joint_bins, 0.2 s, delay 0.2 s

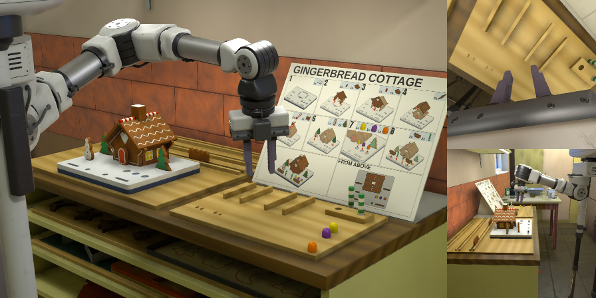R joints -6 109 88 107 78 91 -143, 577 -348 954, 14 6 -99, 66 -75 5, 34. Torso joints 589. Base. Camera -602 -1051 1360, 80 54 -26, 55 -83 -2

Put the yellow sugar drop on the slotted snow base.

162 125 138 99 134 131 147 78 128 128 128 128
